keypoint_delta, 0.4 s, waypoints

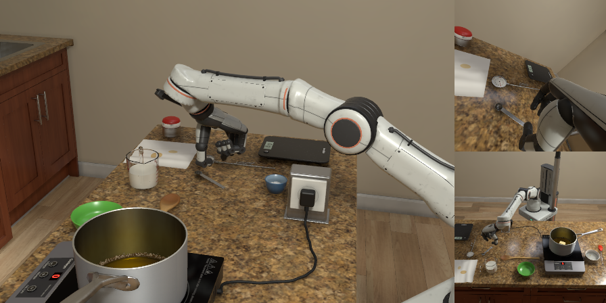R -17 625 1347, -1 100 1, 70 0 71, 19, tips 24 38 155, 24 95 157, 9 62 105, -14 57 94, -31 55 84. Camera 696, 1 40 92, 100 -2 0

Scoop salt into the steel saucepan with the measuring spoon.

R502504488500501526500498513t500500500i500500500m500500499r500500500l501500499
